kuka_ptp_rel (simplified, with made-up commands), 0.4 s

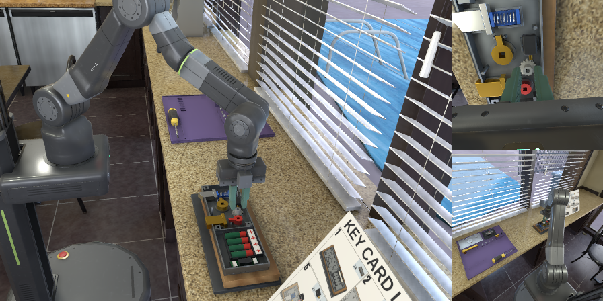R joints 37 50 67 0 62 55, 501 -409 938, 0 0 -100, 100 -2 0, 18. Torso joints 481. Base. Camera 261 -1140 1544, 23 83 -51, 97 -24 5

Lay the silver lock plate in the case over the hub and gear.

PTP_REL {A1 -0.04, A2 -0.15, A3 -0.23, A4 0.01, A5 0.43, A6 0.04}
